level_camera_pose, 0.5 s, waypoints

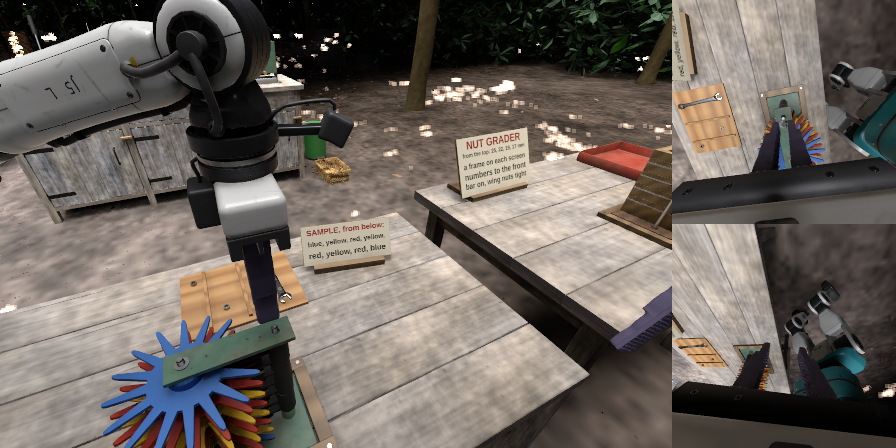R 300 270 166, -49 87 -9, 18 0 -98, 50. L -81 271 247, 0 100 0, 38 0 -93, 15. Base. Camera 533, 0 55 83, 100 0 0
R575568292451587491518500402050 L480568312500600500538500407015 B500500500

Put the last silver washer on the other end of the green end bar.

L480575312500600500538500407009
